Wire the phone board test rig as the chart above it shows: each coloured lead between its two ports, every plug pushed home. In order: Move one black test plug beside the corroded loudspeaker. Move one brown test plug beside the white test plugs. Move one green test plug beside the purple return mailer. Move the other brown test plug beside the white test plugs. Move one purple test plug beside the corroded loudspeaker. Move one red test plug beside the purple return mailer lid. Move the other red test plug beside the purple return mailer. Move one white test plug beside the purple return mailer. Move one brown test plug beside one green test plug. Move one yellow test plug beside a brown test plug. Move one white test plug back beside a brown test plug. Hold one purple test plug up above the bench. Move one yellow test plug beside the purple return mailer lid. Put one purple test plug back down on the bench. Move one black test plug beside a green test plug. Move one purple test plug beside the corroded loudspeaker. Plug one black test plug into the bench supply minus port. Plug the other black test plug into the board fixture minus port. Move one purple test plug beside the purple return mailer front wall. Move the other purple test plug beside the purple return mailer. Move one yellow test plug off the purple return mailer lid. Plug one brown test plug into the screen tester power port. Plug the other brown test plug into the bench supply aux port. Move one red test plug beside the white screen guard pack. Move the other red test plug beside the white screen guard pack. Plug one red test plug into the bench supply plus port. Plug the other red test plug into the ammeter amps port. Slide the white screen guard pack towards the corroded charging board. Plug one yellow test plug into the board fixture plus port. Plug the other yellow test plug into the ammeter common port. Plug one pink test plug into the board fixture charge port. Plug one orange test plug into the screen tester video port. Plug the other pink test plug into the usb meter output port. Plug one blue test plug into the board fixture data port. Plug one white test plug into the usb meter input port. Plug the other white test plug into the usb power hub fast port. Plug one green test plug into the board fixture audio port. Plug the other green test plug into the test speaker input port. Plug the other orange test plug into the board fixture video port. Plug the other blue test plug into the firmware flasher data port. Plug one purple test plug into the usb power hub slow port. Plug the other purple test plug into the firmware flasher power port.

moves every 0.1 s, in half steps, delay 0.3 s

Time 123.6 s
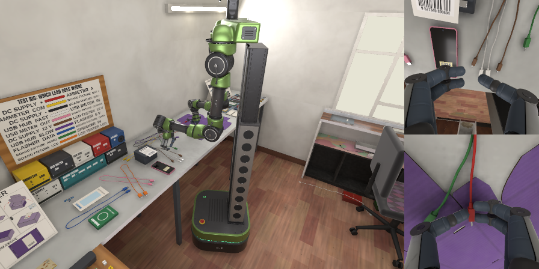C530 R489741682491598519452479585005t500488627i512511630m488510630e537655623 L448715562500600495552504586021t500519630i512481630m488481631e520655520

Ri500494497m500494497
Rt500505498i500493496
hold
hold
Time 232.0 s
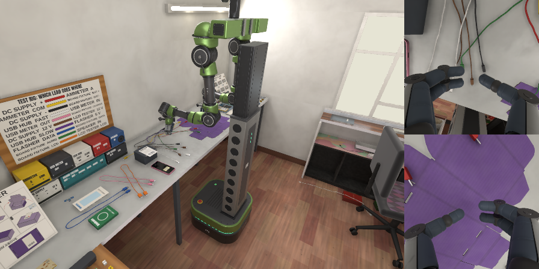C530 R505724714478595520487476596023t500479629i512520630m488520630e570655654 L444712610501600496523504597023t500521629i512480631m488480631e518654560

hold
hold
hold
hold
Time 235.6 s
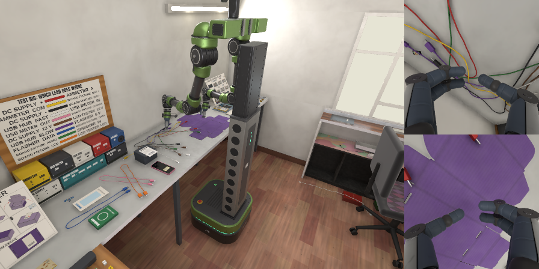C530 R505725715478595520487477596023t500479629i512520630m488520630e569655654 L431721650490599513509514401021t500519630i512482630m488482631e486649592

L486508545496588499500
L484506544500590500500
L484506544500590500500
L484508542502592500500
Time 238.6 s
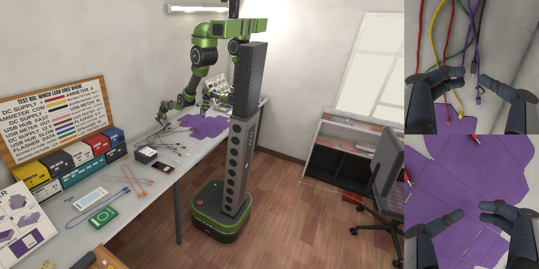C530 R505725715478595520487477596023t500479629i512520630m488520630e569655654 L419737679507600503420504559021t500519630i512482630m488482631e476641605

L502518498
Li500500501
hold
Lt500502502
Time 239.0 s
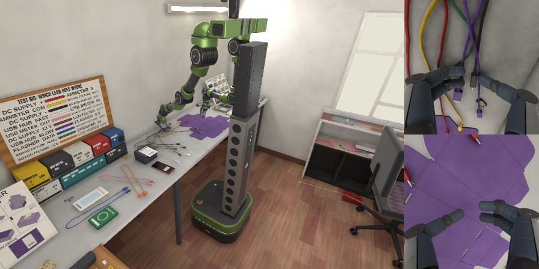C530 R505725715478595520487477596023t500479629i512520630m488520630e569655654 L418743678507600503420504560020t500518629i512482630m488482631e472638609

Lt500503502
L505512495500500498500i500501502
Lt500504503
hold
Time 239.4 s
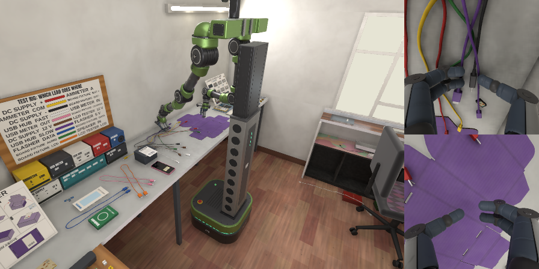C530 R505725714478595520487477596023t500479629i512520630m488520630e569655654 L418743678506600503420503560020t500518628i512481629m488481630e471636610

Li500501503
Lt500498502i500499502m500505500
Lt500497501i500499501
L505512495t500497501
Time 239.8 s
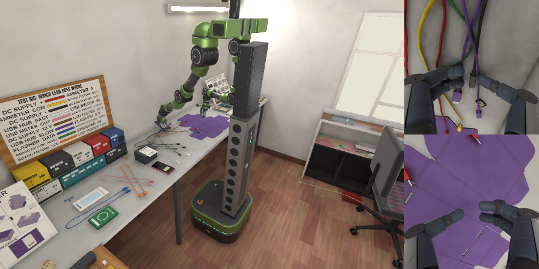C530 R505725714478595520487477596023t500479629i512520630m488520630e569655654 L418743678507600503420504560020t500518628i512481629m488481630e471636610

Lt500496501m500505500
Li500499501m500501500
Lt500497501
Lt500497501
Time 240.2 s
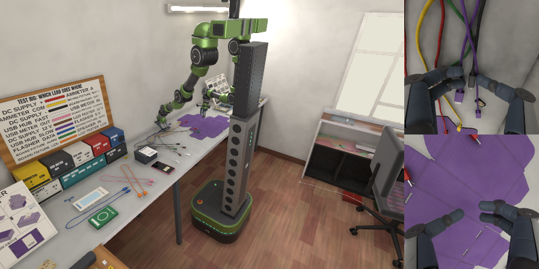C530 R505725715478595520487477596023t500479629i512520630m488520630e569655655 L418743678507600503420504560016t500515628i512479629m488484630e471636610

Lt500497502
Lt500497502i500498502m500500501
Lt500497502
Lt500501500i500499501m500501500
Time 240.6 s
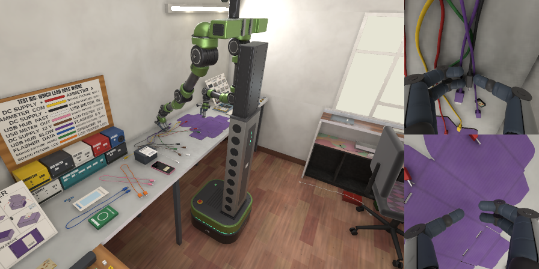C530 R505725715478595520487477596023t500479629i512520630m488520630e569655654 L418743678507600503420504560012t500511628i512479629m488484630e471636610

Lt500498499i500503501m500504499
Lt500495497i500505500m500507498
Lt500494497i500506500m500507498
hold
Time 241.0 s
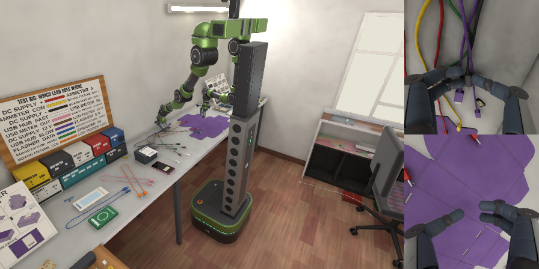C530 R505725715478595520487477596023t500479629i512520630m488520630e569655654 L418743678507600503420504560010t500508628i512479629m488483630e471636610

Lt500495497i500504500
hold
hold
hold
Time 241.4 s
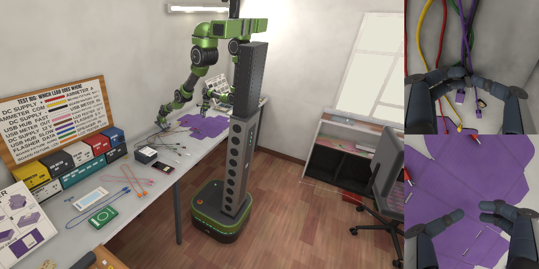C530 R505725714478595520487477596023t500479629i512520630m488520630e569655654 L418743678507600503420504560006t500507627i512481628m488485629e471636610

L505496493502502502500
L507482491504502502500
L512472487504504502500
L518462482502506502500m500506498
L530460474500510502500
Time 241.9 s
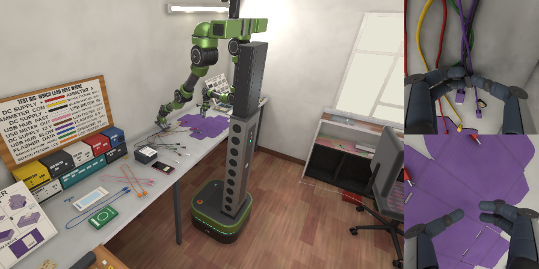C530 R505725715478595520487477596023t500479629i512520630m488520630e569655654 L418743678507600503420504560006t500507627i512482628m488485629e471637610

L541460465498512502500i500503499
L550460456496514501500
L555460449494516503500
L560458441494516503500t500494497
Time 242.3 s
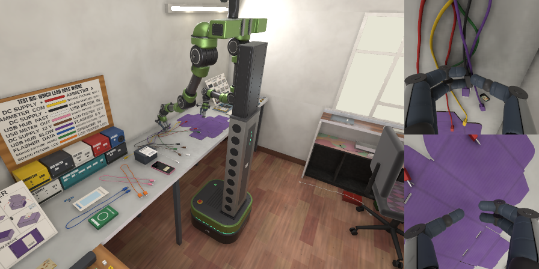C530 R505725715478596520487477596023t500479629i512520630m488520630e569655654 L421739675506600504422502563006t500507627i512483629m488485630e478644601

L563458435493516505500
L565456432495512505500
L565454430495510505500
L562454429496504503500
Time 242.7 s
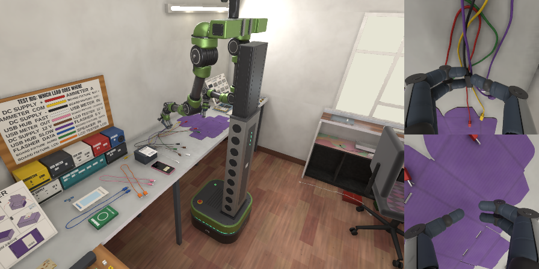C530 R505725715478595520487477596023t500479629i512520630m488520630e569655654 L429732668504600501428503569006t500507627i512483629m488485630e488650589

L555456432496498503500
L544462439496486501500
L533468446498476500500
L522478456501464496500
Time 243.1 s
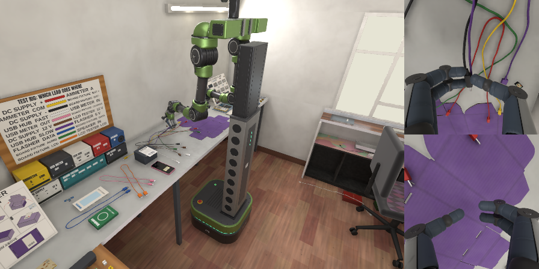C530 R505725715478595520487477596023t500479629i512520630m488520630e569655654 L439725657501600498432502573005t500506628i512483629m488485630e499654575

L515484466503454494500
L507490475503446494500
L502490482503440494500
L502492488502436496500
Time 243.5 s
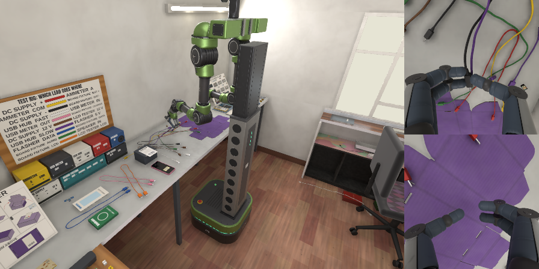C530 R505725715478595520487477596023t500479629i512520630m488520630e569655654 L445719648501600497424503565005t500506628i512483629m488485630e505655566

L501492490502432498500
L501492492500430500500
L501492492500430502500
L503492492498430504500
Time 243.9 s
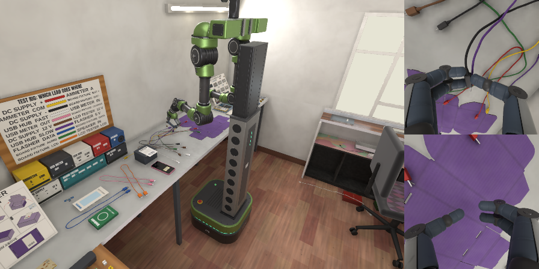C530 R505725715478595520487477596023t500479629i512520630m488520630e569655654 L446718644505600500408505538005t500506628i512483629m488485630e506655565

L503494490498430504500
L505492491498428504500
L505492491498428504500
L505492489498430502500
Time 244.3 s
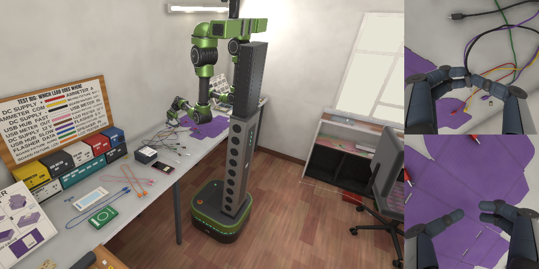C530 R505725715478595520487477596023t500479629i512520630m488520630e569655654 L446717643504600502400504500005t500506627i512483629m488485630e504655567

L505492491498430502500
L505492489498432502500
L505494489500432502500
L504492486502434500500
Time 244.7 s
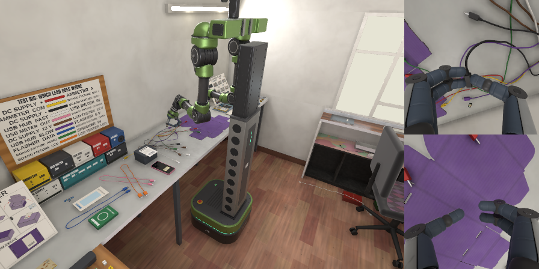C530 R505725715478595520487477596023t500479629i512520630m488520630e569655654 L447716642501600502408502461005t500506627i512483629m488485630e502655571

L504492484504434501500
L502492482508438501500
L500494484512440502500
L496496485518442504500
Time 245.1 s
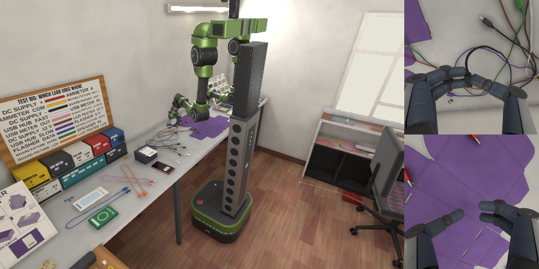C530 R505725715478595520487477596023t500479629i512520630m488520630e569655654 L447715640499600503430502429005t500506627i512483629m488485630e500654575

L496496487522444505500
L496496485528444506500
L498496486530442504500
L502496484532438502500
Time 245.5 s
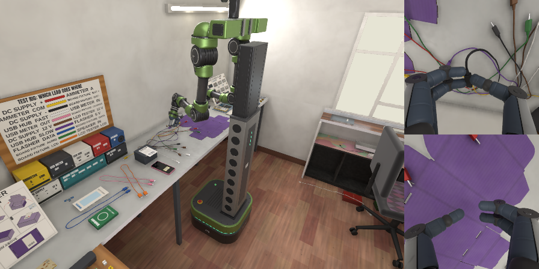C530 R505725715478595520487477596023t500479629i512520630m488520630e569655654 L447714638497600508458506409005t500506627i512483629m488485630e500654575

L506496485530438502500
L505496489522454501500
hold
hold
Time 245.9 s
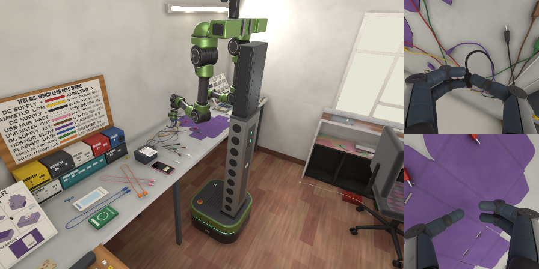C530 R505725715478595520487477596023t500479629i512520630m488520630e569655654 L446713636489597522489520403005t500506627i512483629m488485630e502655570

hold
hold
L505498495508476499500
L509496491519452496500
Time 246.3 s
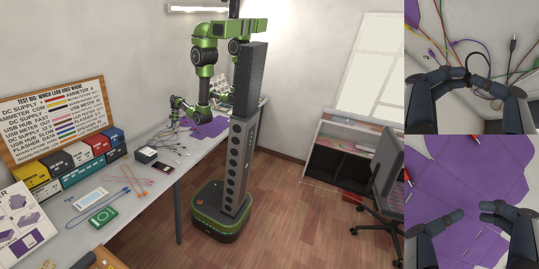C530 R505725714478595520487477596023t500479629i512520630m488520630e569655654 L447713635483595528508530405005t500506627i512483629m488485630e505655566

L513496490523432493500
L515494490525424491500
L517494494522422487500
L517494496520420484500
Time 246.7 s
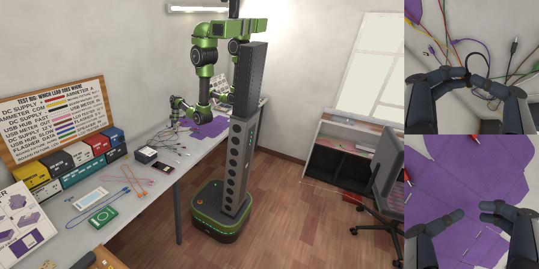C530 R505725715478595520487477596023t500479629i512520630m488520630e569655654 L447713635481594530518533407005t500506627i512483629m488485630e506655565

L514492498516418482500
L514492498513418479500
L512490498509420475500
L510490497506422472500
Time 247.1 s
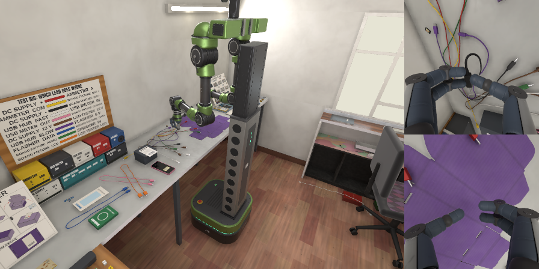C530 R505725714478595520487477596023t500479629i512520630m488520630e569655654 L449712634473591532556542429005t500506627i512483629m488485630e508655562

L506490497504424470500
L504490497500426470500
L502490496498430469500
L501490494496434469500
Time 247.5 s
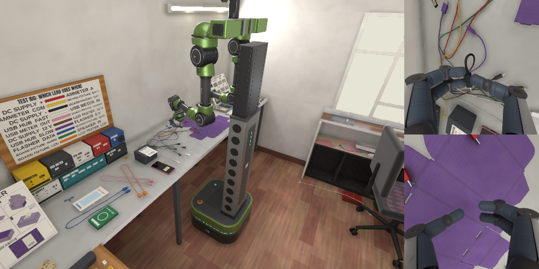C530 R505725715478595520487477596023t500479629i512520630m488520630e569655654 L451711634472593524586536464005t500506627i512483629m488485630e509655562

L499490490494438469500
L498490488494440469500
L498488484492444471500
L496488481491446473500
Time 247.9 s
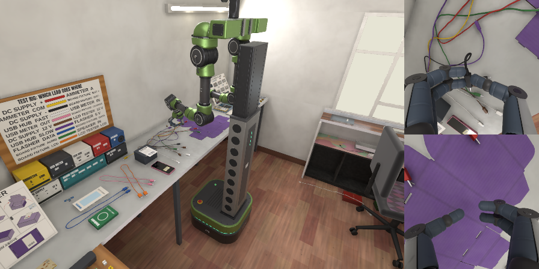C530 R505725715478595520487477596023t500479629i512520630m488520630e569655654 L452709633480597514598520502005t500506627i512483629m488485630e506655564

L499490480493446477500
L498490482494444481500
L498490486496440485500
L500492488499438490500
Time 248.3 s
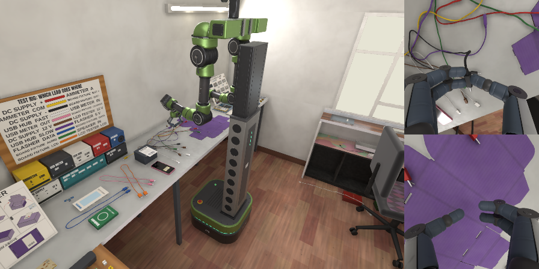C530 R505725715478595520487477596023t500479629i512520630m488520630e569655654 L451708631494600505594504533005t500506627i512483629m488485630e504655566

L500492488501436494500
L502492488502434496500
L504492488502432498500
L505492489502432500500
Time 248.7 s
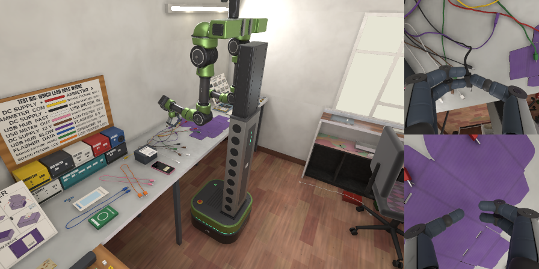C530 R505725715478595520487477596023t500479629i512520630m488520630e569655654 L451706628502600501578497562005t500506627i512483629m488485630e505655565

L505492489500432500500m500507497
L505492491500432500500
L505492491502430500500
L505492491502430502500
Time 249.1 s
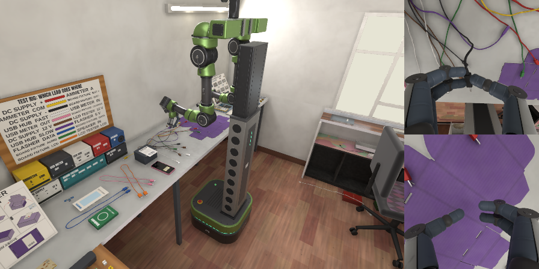C530 R505725714478595520487477596023t500479629i512520630m488520630e569655654 L451705627503600503550495587005t500506627i512483629m488485630e512655561

L505492489502430502500
L505492491502432502500
L503492490502432502500
L504492488502432502500
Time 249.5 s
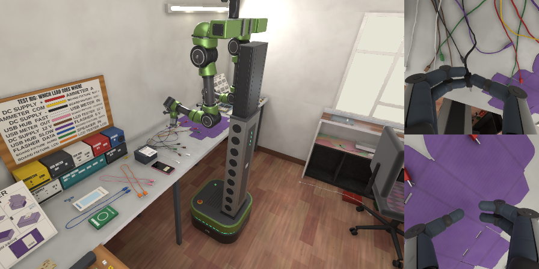C530 R505725715478595520487477596023t500479629i512520630m488520630e569655654 L452704625502600504513495599005t500506627i512483629m488485631e519653556

L502492486502434500500
L502492488502438500500
L503494490502448500500
L504494497502460502500
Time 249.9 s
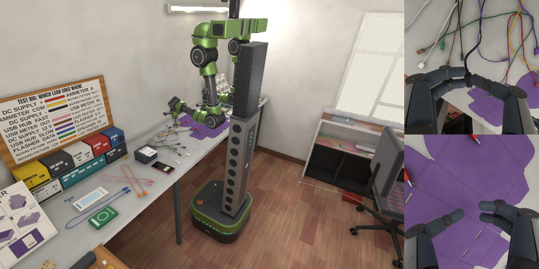C530 R505725715478595520487477596023t500479629i512520630m488520630e569655655 L452703624500600505474495597005t500506627i512483629m488485631e524652550

L504496499500476502500
L504498499500488502500
hold
hold
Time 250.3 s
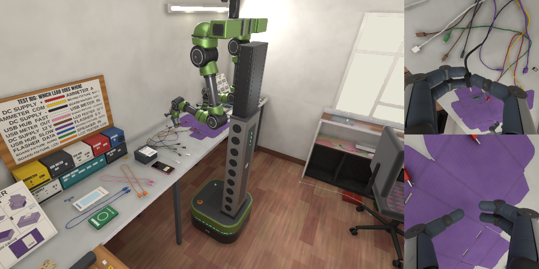C530 R505725715478595520487477596023t500479629i512520630m488520630e569655655 L452702622498600506446494584005t500506627i512483629m488485631e526650546

hold
R494500481 L488492486498500500500
R485500462498500498500t500503499i500498500m500498500 L470484470
R470500432497498494500t500501500i500500501m500500501 L442468448496500498500
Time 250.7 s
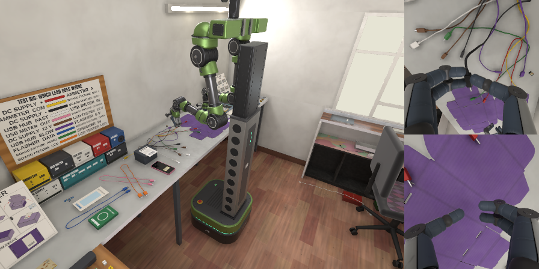C530 R505725715478595520487477596023t500479629i512520630m488520630e569655655 L453702622497600505442494581005t500506627i512483629m488485631e526650545

R459500408495498491500t500503499i500498500m500498500 L420458429494500497500
R448502384495496489500t500499500i500499500m500499500 L406450417494500497500
R442504368493498489500i500499500 L404450415494500497500
R439504359493496489500t500499501 L419456425494500497500
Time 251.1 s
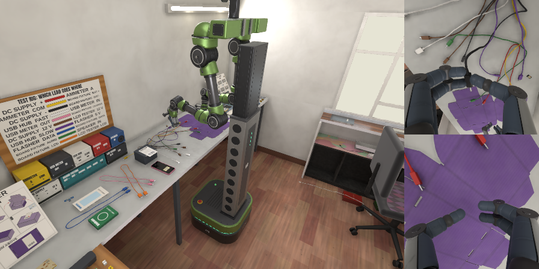C530 R502725708480596519486478597021t500481629i512519631m488519631e570655654 L447699617498600504442495581005t500506627i512483629m488485631e527651548

R438504357491496489500 L439466444
R438502357491496489500 L464480465496500499500
R438502357491496489500
R438502355491496489500
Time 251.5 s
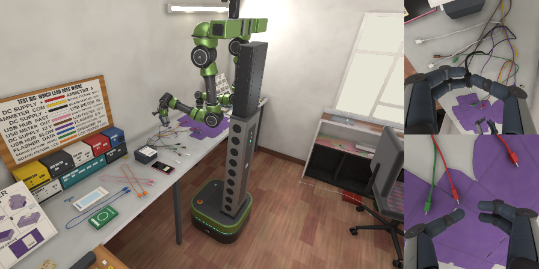C530 R492726687486598516483481597020t500480629i512518631m488518631e572655654 L432692605500600502441499581005t500506627i512483629m488485631e523653558

R438502355491496489500
R436502355491496489500
R436502357491496489500 L502498500
R436502357493496489500
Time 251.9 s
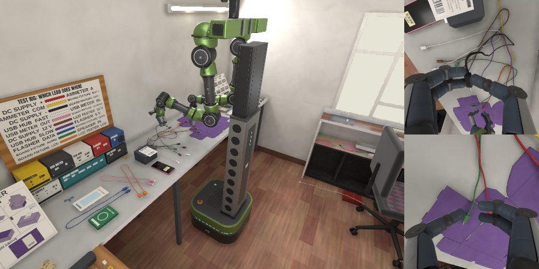C530 R482726664493599513480486597020t500481630i512518631m488518631e567655657 L429690602500600500441500581005t500506627i512483629m488485631e519654561

R436504357493496489500
R439504365493496489500
R447508378493496489500
R459516408
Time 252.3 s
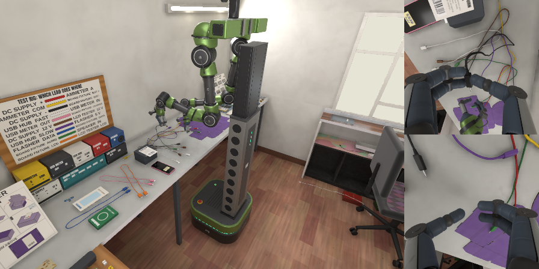C530 R472727641499600510477491597020t500481630i512518631m488518631e555654657 L429690602500600500441500581005t500506627i512483629m488485631e519654561

R473522440495498495500
R488518470
hold
R501502496 L504498501
